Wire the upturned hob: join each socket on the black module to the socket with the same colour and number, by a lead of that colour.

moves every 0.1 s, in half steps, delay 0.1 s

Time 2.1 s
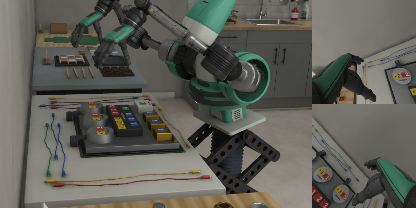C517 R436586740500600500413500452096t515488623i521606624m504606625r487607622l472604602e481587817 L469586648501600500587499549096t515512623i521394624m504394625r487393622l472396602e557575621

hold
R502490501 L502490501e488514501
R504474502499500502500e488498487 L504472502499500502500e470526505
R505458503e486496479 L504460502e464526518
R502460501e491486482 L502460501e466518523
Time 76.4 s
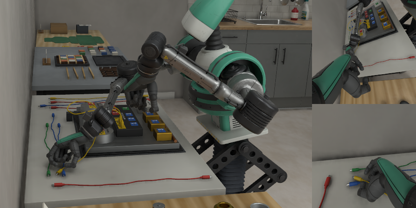C517 R432669610487585448403500525012t517528606i518566608m506544574r490540566l479539560e481609710 L502606571518597487553479418011t517472607i517434608m506457574r490460566l479461559e574595556

R502510501
R499512502
R500510500
R500510500e504516500
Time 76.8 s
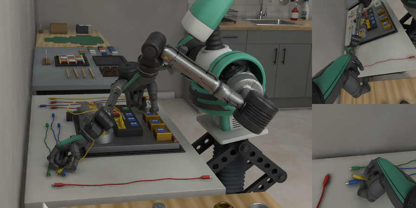C517 R432672610487585449403500525012t517528606i518566608m506544574r490540566l479539560e481611710 L502606571518597487553479418011t517472607i517434608m506457574r490460566l479461559e574595556

R500510500e506522501
R502512501e506522501
R500498500e498496499
R500498500t500500501
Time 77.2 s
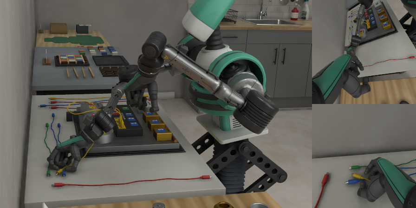C517 R432672610487585449403500525011t518528606i518566608m506544574r490540566l479539560e482613710 L502606571518597487553479418011t517472607i517434608m506457574r490460566l479461559e574595556

Rl499501500
hold
hold
hold
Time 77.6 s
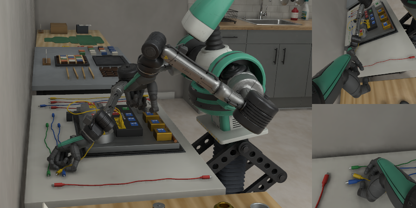C517 R432672610487585449403500525012t518528607i518566608m506544574r490540566l478539559e481612710 L502606571518597487553479418011t517472607i517434608m506457574r490460566l479461559e574595556

R499496493
R497492487l501500500e507508490
R497492485e509512487
R496496487e509512487
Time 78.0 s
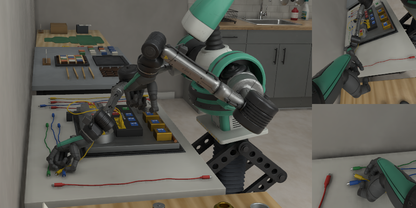C517 R431671608487585449403500525012t518528607i518566608m506544574r490540566l479540560e483614708 L502606571518597487553479418011t517472607i517434608m506457574r490460566l479461559e574595556

R497504492
R499510497t500503500i500497500
R500508500t500500499i500495500
Ri500495500
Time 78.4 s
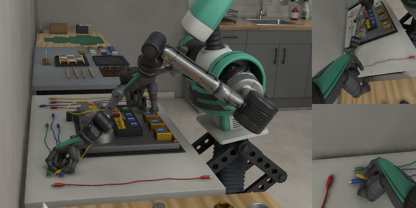C517 R431672607486585449403500525009t518530607i518564608m506544574r490540566l479539559e484615707 L502605571518597487553479418011t517472607i517434608m506457574r490460566l479461559e574595556

Rt500499500i501495500
Ri501495500
Ri501495500
Ri500497500
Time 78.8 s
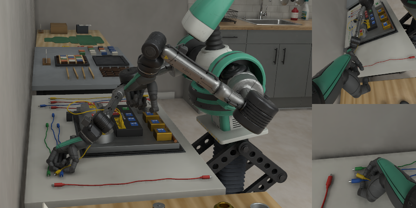C517 R431672607486585449403500525007t518528607i519558608m506544574r490540566l479539559e484615706 L502606571518597487553479418011t517472607i517434608m506457574r490460566l479461559e574595556

Rt500504499i500498499m500500499
Rt501507498i501495497m500500497r500500497l500500498
Rt501510496i502492495
Rt501509496i502490495m500500497r500500497l500500497
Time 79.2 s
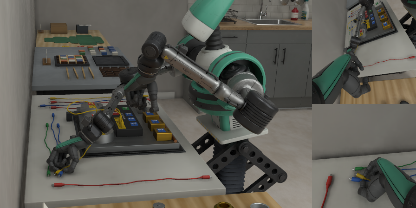C517 R431672607486585449403500525004t518532606i519558608m507544572r490540564l479540558e484615707 L502606571518597487553479418011t517472607i517434608m506457574r490460566l479461559e574595556

Rt500506498i501492496m500500497r500500497l500500498
Rt500505499m500500497r500500497l500500498
Rt501506498i501493496m500500497r500500497l500500498
Rt501507497i502492496m500500497r500500497l500501498
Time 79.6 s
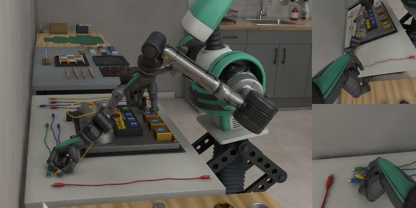C517 R431672607486585449403500525000t518534605i519556607m507544568r490540561l479540555e484615707 L502606571518597487553479418011t517472607i517434608m506457574r490460566l479461559e574595556

Rt501507497i502491496m500500497l500501498
Rt500507497m500500497r500501497l500501498
hold
Rt500508497i500490495m500501498l500501498
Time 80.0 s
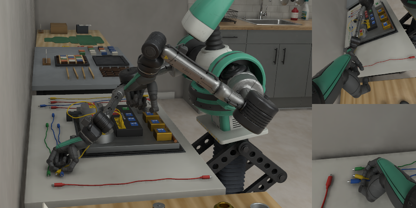C517 R431672607487585449403500525000t518535605i521556608m507544565r491541558l479541553e484615707 L502606571518597487553479418011t517472607i517434608m506457574r490460566l479461559e574595556

Rm500501498r499501499
hold
hold
Rt501509496i501490494r500502499
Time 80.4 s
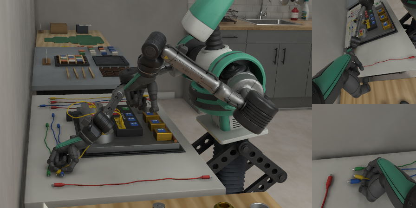C517 R431672607486585448403500525000t518535606i519555609m507545563r490541557l478542551e484615707 L502606571518597487553479418011t517472607i517434608m506457574r490460566l479461559e574595556

hold
hold
Rt501506497i502494495m500500502r500500501l500500501
Rt500499500i500502498m500499506r500500504
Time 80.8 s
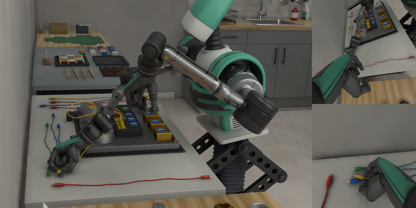C517 R431672607487585448403500525000t518535606i519555609m507545563r490543556l478542551e484615707 L502606571518597487553479418011t517472607i517434608m506457574r490460566l479461559e574595556

Rt500494501i499509499m500498508r500499506l501497505
Rt499493502i498510500m500500506r500498508l501498507
Rt499492502i498509500m500500506l500498507
Rt499493502i499504500r500498503l500500505
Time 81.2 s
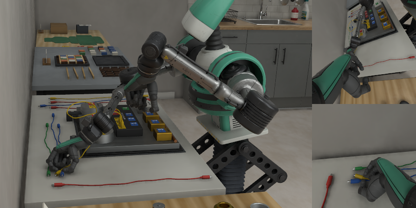C517 R431672607487585449403500525010t517529606i518565608m507544571r490541564l479539558e484615706 L502606571518597487553479418011t517472607i517434608m506457574r490460566l479461559e574595556

Rt500497500i500501500r500500502l500500504
Rt501500500r500500501l500500504
R498496499
R497490496t500502500
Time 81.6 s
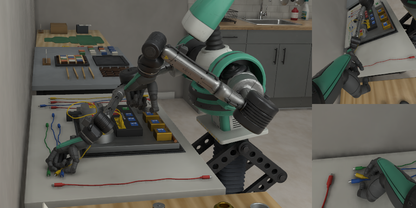C517 R431672607486585449403500525012t518527607i517566608m507543574r490540566l479539562e484615706 L502606571518597487553479418011t517472607i517434608m506457574r490460566l479461559e574595556

R496490491
R496494489l500500499
R500502491
R500510496l500500498
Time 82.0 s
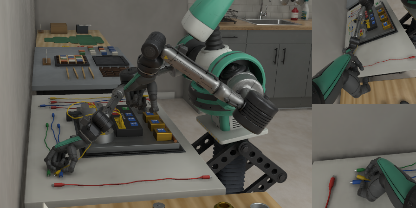C517 R431671605487585449403500525011t517529606i517566608m507543574r490540566l479539562e485614704 L502606571518597487553479418011t517472607i517434608m506457574r490460566l479461559e574595556

R500510500
R500506500l500500498
hold
Rt500504500i500496500
